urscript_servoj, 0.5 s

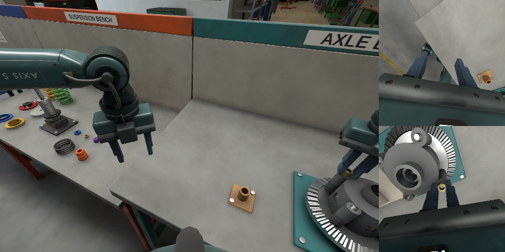R joints 110 85 -103 120 -85 95 72, 351 -379 142, 0 0 -100, 59 81 0, 16. L joints 110 40 -102 117 -76 85 -85, 385 133 164, 0 0 -100, 36 -93 0, 58. Torso joints 358. Base. Camera 114 0 476, 77 0 -64, 0 -100 0
servoj([1.9138, 1.4760, -1.8040, 2.0940, -1.4857, 1.6524, 1.2502]) # right
rq_move(218) # right
servoj([1.9271, 0.7029, -1.7795, 2.0369, -1.3184, 1.4774, -1.4835]) # left
rq_move(120) # left
set_torso([0.358])
set_base([0.000, 0.000, 0.0000])

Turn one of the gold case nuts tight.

servoj([1.9020, 1.4754, -1.7921, 2.0887, -1.4862, 1.6493, 2.4063]) # right
rq_move(255) # right
servoj([1.9253, 0.7025, -1.7775, 2.0362, -1.3191, 1.4788, -1.4829]) # left
set_base([0.000, 0.000, 0.0003])
